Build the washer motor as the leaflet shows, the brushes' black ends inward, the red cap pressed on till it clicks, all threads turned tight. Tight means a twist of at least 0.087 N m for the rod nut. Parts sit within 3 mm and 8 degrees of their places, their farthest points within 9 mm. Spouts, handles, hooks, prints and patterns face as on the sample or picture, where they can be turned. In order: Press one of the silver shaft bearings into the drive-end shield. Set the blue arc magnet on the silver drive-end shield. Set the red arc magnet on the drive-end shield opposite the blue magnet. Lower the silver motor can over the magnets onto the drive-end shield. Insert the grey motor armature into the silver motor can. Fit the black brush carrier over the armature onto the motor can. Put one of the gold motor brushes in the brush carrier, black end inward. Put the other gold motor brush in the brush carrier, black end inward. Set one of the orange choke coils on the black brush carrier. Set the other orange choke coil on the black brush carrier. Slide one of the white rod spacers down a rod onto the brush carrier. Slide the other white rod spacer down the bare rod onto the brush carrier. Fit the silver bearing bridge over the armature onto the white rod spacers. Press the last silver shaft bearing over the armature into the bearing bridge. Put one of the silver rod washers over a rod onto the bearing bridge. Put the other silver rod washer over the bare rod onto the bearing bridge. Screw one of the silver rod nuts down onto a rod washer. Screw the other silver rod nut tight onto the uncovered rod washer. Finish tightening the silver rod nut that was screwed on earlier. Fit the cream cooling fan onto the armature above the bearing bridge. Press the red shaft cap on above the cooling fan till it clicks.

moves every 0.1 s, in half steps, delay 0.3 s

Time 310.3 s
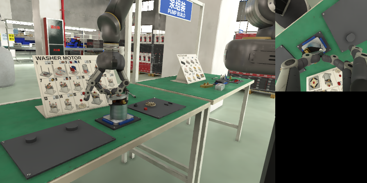C514 R475553436500600500401500484003t500485657i530595676m500512660r470594676e528403413

R500500502500606500500e483510451
R500500502500606500500
R500500502502606500500
R500500502500604500500
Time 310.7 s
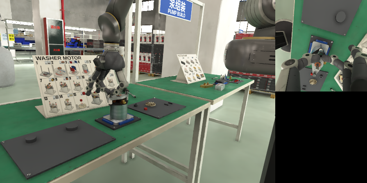C514 R475553437500600500418500558003t500485658i530595676m500511660r470594676e525404405

R500500502500596500500t500505497i500499500m500493497
R500500502502566500500t500502499i500499500m500498499
R500500502502528500500t500499500i500501500m500501500
R500500502500474500500t500498500i500501500m500503500
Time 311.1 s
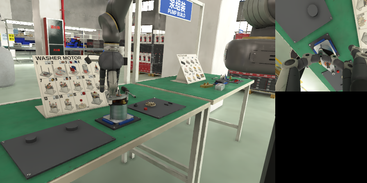C514 R475553437500600500486500599003t500485658i530595676m500511660r470594676e522407394

R500502502500428500500
R500500500500404500500m500502500
R500500500500396500500t500499500i500503498m500501500r500504498
R498500498500394500500i500508496r500509496
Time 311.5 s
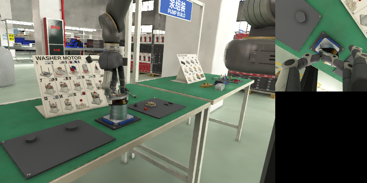C514 R475553437500600500508500600004t500484658i530596676m500512660r470594676e521408392

R498500500500392498500i500517491r500519490
R500498500500394498500i500520488r500518490
R500500498500394500500t500504500i500521485m500496500r500522485
R502500498498396500500t500505500m500495500
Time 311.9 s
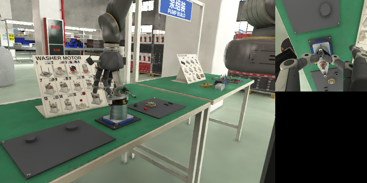C514 R475553437500600501436499577007t500483658i530598674m500514660r470598674e524405401

R500500500500404498500m500495500e510498531
R500500500500434500500t500499500m500499500
R500502498500472500500t500501498i500499500m500496497r500499500
R502502500500526500500t500504497i500494505m500493496r500496503
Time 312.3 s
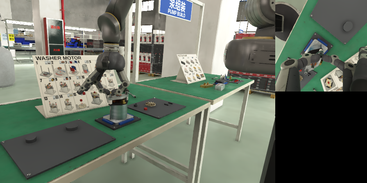C514 R475553436500600500400500505004t500485658i530621660m500513660r470622660e527403411

R502500500500572500500t500503498i500493506m500495497r500494505
R502500500500596500500i500493505r500497503
R500500500500606500500t500503498i500492506m500494497r500499501
R502500502500608500500t500504498i500492506m500492496r500499501
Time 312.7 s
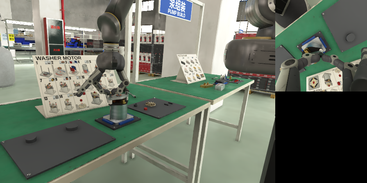C514 R475553436500600501401500484003t500485658i530622659m500512660r470620661e528403413

R502500502500608500500i500492505r500497502
R502500502500606502500t500505497i500492505m500491495r500496503e485512451
R502500502500606502500t500506497i500492505r500496503
R502500500500604500500i500492505m500490495r500494504
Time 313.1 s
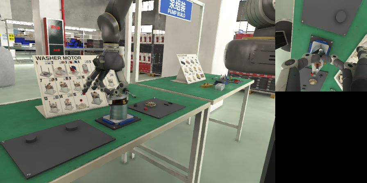C514 R475553437500600500418500558003t500485658i530613666m500511660r470616665e525404404

R502500502500596500500t500505497i500495503m500493496r500497502
R500500502500566500500t500501499i500501499m500497499r500501499
R500500502502528500500t500499500i500505497m500501500r500504497
R500500502502474500500t500498500m500503500
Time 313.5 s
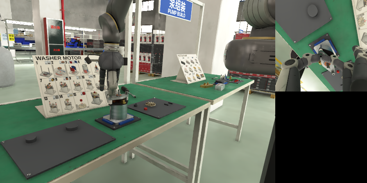C514 R475553437500600500486500599003t500485658i530604672m500511660r470611668e522407394

R500500500500428500500t500498500
R500500500500404500500
R498500500500396500500i500508495r500505496
R498500498500394498500i500513491m500501500r500509493
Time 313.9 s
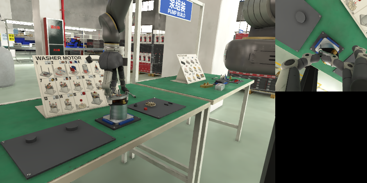C514 R475553437500600501508499600004t500484658i530605671m500511660r470612667e521408391

R500500500500392498500i500514490r500510492
R500500500500394500500i500511492r500508494
R500500500498394500500t500505500i500508493m500496500r500505495
R500500498498396498500i500504496m500495500
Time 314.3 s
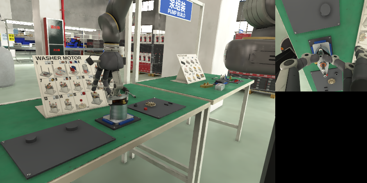C514 R475553437500600501436500577008t500483658i530612667m500514660r470616664e524405401

R498500498500404500500t500505500m500495500
R500500498500434500500t500500499m500499499
R500500500500472500500t500502498i500503497m500496497r500503497
R500502500500526500500t500503497i500501499m500495496r500501499
